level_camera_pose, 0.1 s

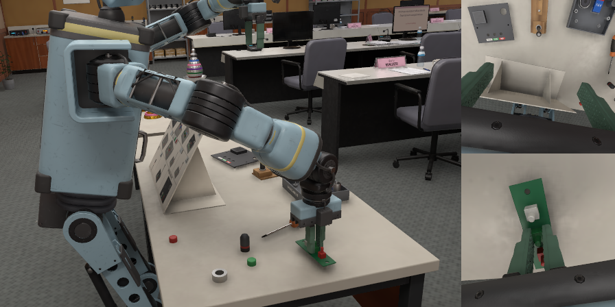R 180 576 959, 0 100 0, 92 0 39, 13. L 71 143 1492, 0 100 0, 25 0 -97, 110. Base. Camera 608, -1 33 94, 100 4 0
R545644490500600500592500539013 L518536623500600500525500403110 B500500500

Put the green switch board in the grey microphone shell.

R546639501500600500593500537000
